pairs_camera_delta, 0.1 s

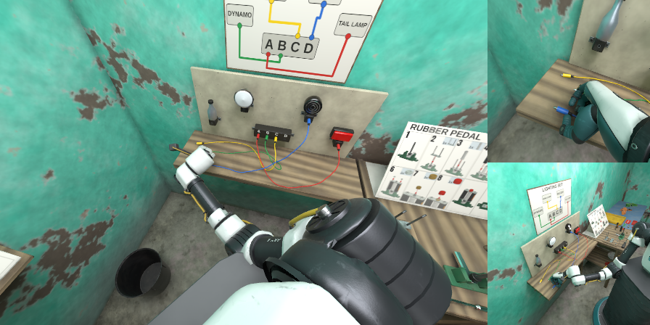R -209 -2 820, -40 47 79, 25 -77 59, 10, tips 18 29 106, 18 65 108, 7 44 74, -10 40 66, -21 39 59. Base. Head -41 48. Camera 639, 3 -64 -76

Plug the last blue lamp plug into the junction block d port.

position x=-5 y=+8 z=+11 rotation rx=+0.1 ry=-0.1 rz=+0.1 grip=-1 thumb thumb_x=+0 thumb_y=+0 thumb_z=+1 index index_x=+0 index_y=+0 index_z=+1 middle middle_x=+0 middle_y=+0 middle_z=+0 ring ring_x=+0 ring_y=+0 ring_z=-1 little little_x=+0 little_y=+0 little_z=+1
